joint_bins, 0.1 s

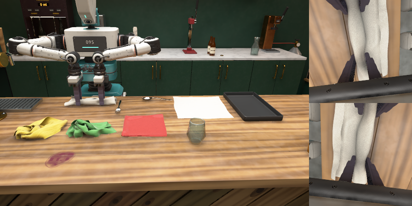R joints 95 21 -101 109 91 -80 -3, 381 -42 934, 0 0 -100, 100 1 0, 30. L joints 95 31 -101 114 91 -80 -7, 382 92 936, -1 -1 -100, -100 -1 1, 29. Torso joints 399. Base. Camera 1599 353 1463, -91 3 -40, 3 100 1

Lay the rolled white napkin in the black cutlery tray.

128 128 128 128 128 128 128 54 128 128 128 128 128 128 128 51 128 128 128 128
